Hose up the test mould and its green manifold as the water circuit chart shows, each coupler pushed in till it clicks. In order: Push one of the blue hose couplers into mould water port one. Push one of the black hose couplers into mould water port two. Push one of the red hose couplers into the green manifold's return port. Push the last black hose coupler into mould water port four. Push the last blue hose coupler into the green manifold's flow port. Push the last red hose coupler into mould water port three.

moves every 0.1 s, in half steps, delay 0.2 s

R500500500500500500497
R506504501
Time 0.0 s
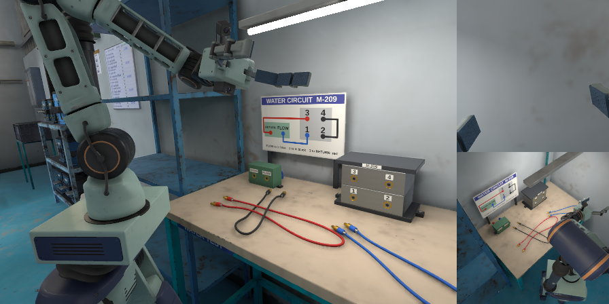C512 R523487362561507421426469440138e408438396

R517508506500500500486
R538518514
R561530522500500500482
R577538524
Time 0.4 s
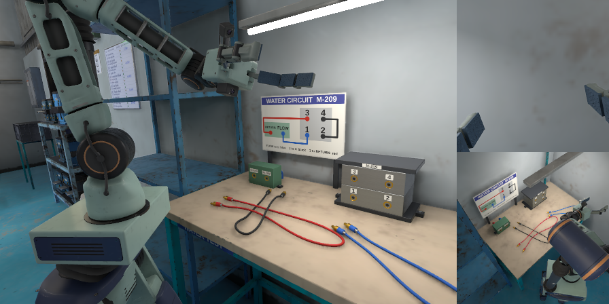C512 R527489363561507421426469440124e414436398

R587544525500500500484
R589544527502494500500
R590542531502488502491
R586540537504482504500
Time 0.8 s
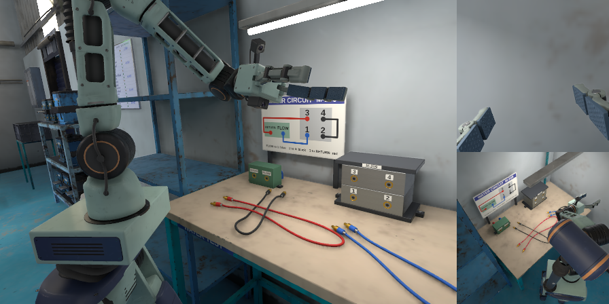C512 R548500370562508422427470439101e440436402

R587544543508474503494
R582546550511470505500
R576546554513468509496
R571548559513468511500
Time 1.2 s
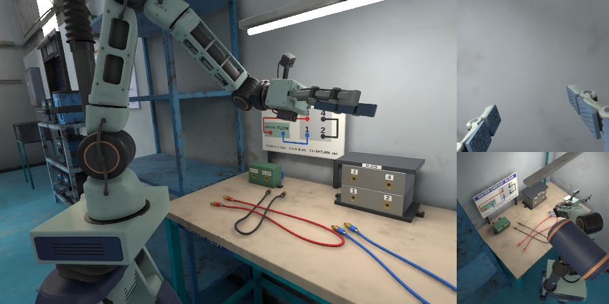C512 R565508378573513433438471427092e453439405

R563552562513466513496
R557556564514466515500
R549556563512466517496
R541556564510466519500
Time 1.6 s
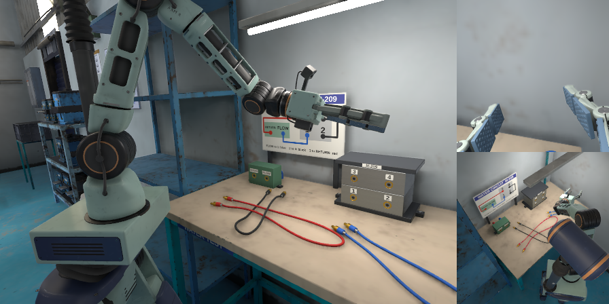C512 R580520391584526453459475412085e460441404

R535556563510468519495
R529558561510468519500
R524558560510468521496
R518556558508468521500
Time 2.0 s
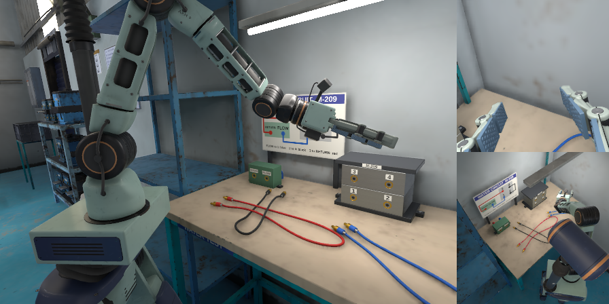C512 R588533404588541476484478404076e466444403

R514552557506468519496
R508552553504468520500
R503550548502468520495
R502548542502466520500e531520454
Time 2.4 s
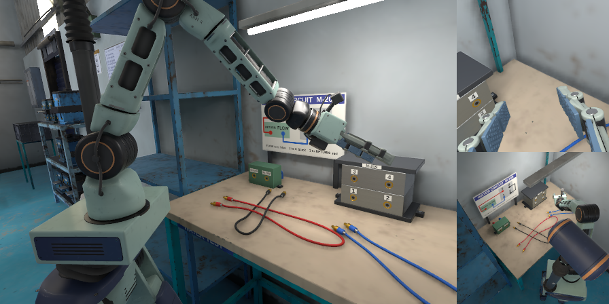C512 R592545417583555499510482402069e472446401

R500546538502466518495e534524440
R500540534502466516500e536528436
R500536534499466514495e534530440
R499534530499466510500
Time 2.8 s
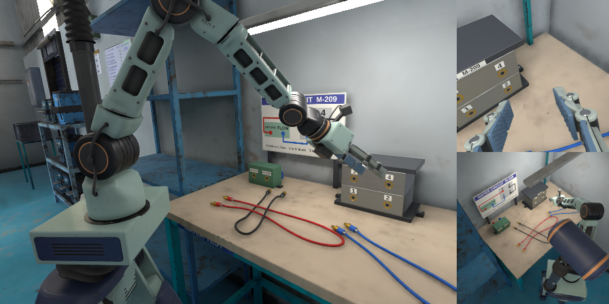C512 R592556425572566519537486408059e479451390

R499532528501464508494
R499526524503462508500
R498522520503462506497e528534463
R498520516502464502500e525532473
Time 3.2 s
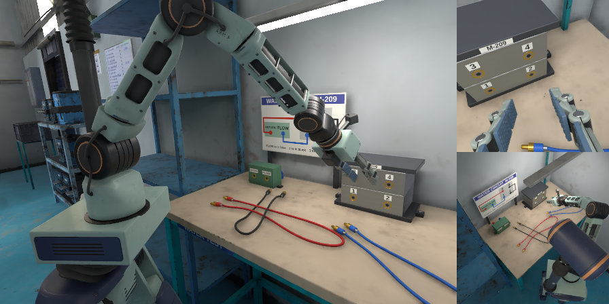C512 R592563432558571539564490424047e486459380

R498516518504464502500e526532479
R495514515506464501500e524530483
R493512509506464499500e525530485
R490510505506464499500e523530492
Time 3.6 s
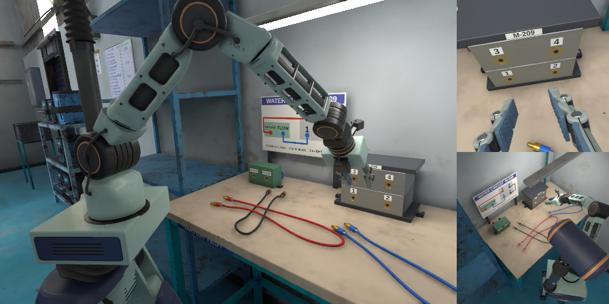C512 R591566435546571554580493441046e492465375

R488508501506464501500
R484510498506464501500e523534494
R479512490506464501500e524534498
R478514482504464504500e526534503
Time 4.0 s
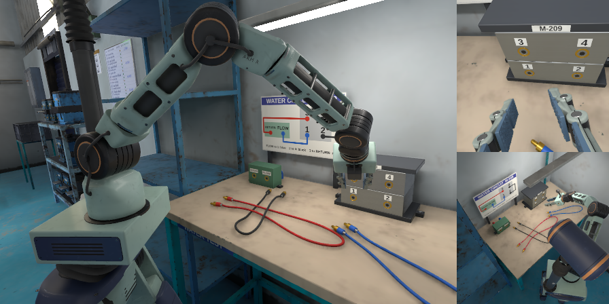C512 R588569435526568569595495469046e497473373

R477518472500464504500e529536507
R483526455498464504500e531546509
R490532439496464504500e537560512
R504534427496470504500e540570518
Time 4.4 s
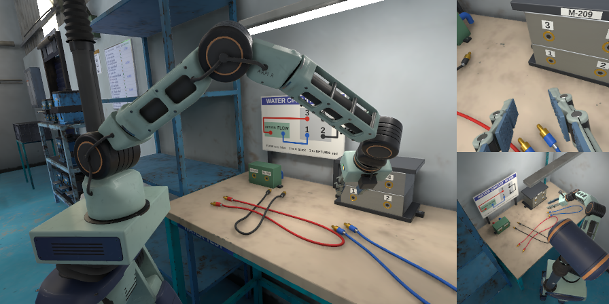C512 R584572429507568573600498492046e503481375

R519534428496480502500e540576516
R524526443498488500500e529570507
R520516464e518552498
R514508480498500500500e508528495
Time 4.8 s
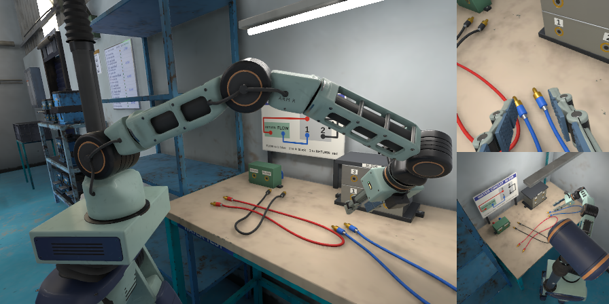C512 R587579414493569572600500510046e511497377

hold
hold
hold
R500500502500500500485
